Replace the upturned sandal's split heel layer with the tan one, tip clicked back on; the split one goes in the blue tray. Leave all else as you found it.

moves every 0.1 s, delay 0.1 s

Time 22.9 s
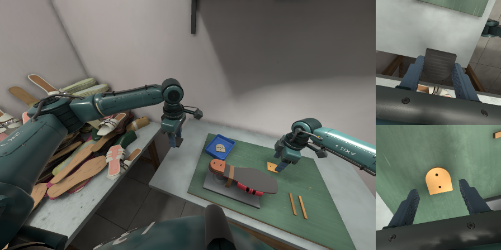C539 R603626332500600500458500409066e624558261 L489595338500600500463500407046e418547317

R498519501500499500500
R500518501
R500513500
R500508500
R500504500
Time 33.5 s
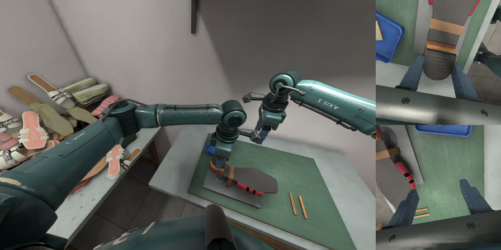C539 R571589340500600500536500593068e613543278 L531604320501600500463500407046e456552320

L500504500
L500505500
L500506500
L500506500
L500507500
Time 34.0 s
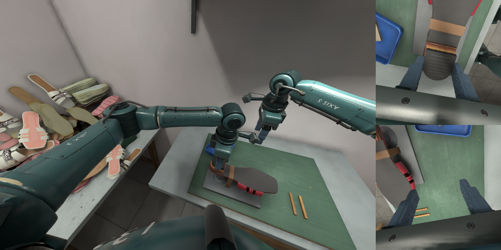C539 R571589340500600500536500593068e613543278 L531606320501600500463500407046e456553320

L500510500
L500513500
L499515500
L499516500
L500516500
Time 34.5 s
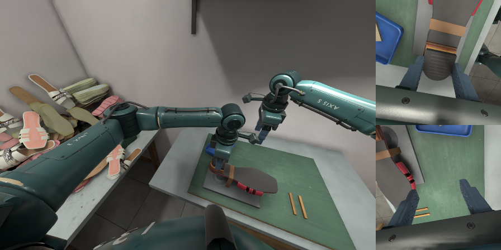C539 R571589340500600500536500593068e613543279 L532607321501600500463501407046e456554321

L500517500
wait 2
L500512500
L500508500
L500504500
L500501500
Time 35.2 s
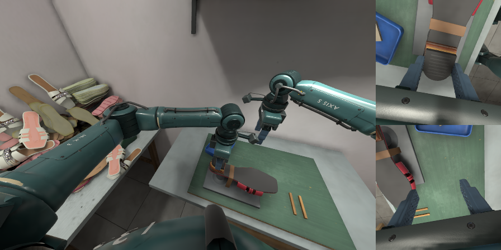C539 R571589340500600500536500593068e613543279 L532606321501600500463501407046e456554320

L500499500
L500498500
hold
hold
L500500500500500500500
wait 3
L500500500500500500516
hold
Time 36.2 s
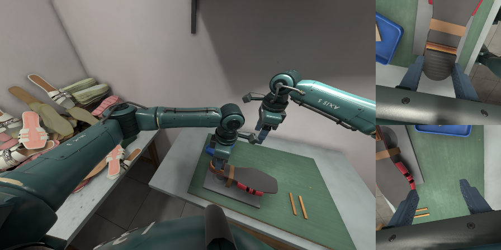C539 R571589340500600500536500593068e613543278 L531606321501600500463501407046e456554320

hold
hold
hold
hold
L500496500
L500486499499500501500
